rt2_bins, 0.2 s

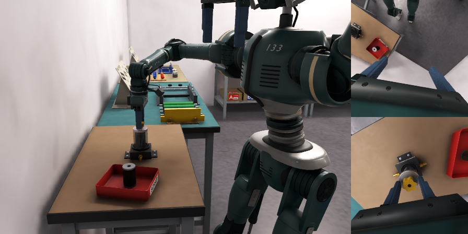R 399 -337 137, 1 0 -100, 48 88 0, 46. L 377 177 487, 0 0 -100, 0 100 0, 110. Base. Camera 744 728 527, -40 -86 -31, -91 42 0

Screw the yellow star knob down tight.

0 128 128 128 127 129 201 240 128 128 128 128 128 128 0 128 128 128
